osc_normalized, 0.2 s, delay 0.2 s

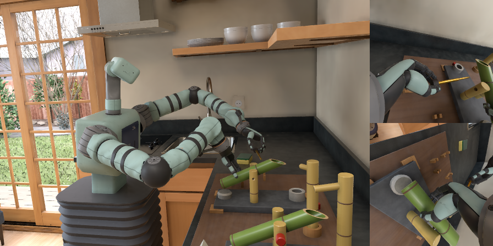R 545 -113 120, 48 -39 -78, 17 92 -36, 32, tips 14 17 105, 17 62 106, 3 62 105. L 612 90 163, -2 -83 -56, -95 -17 27, 16, tips 13 -25 104, 18 -53 105, 3 -54 105. Base. Camera 622 -1251 538, -22 96 -18, 98 21 -6

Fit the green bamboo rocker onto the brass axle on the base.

[0.001, 0.002, -0.012, 0.000, 0.000, 0.000, 0.57, 0.000, 0.000, 0.000, 0.000, 0.000, 0.000, 0.000, 0.000, 0.000, -0.007, -0.051, -0.044, -0.010, -0.004, -0.060, 0.97, -0.003, 0.006, 0.001, -0.004, 0.007, -0.002, 0.000, 0.000, 0.000, 0.000, 0.000, 0.000]
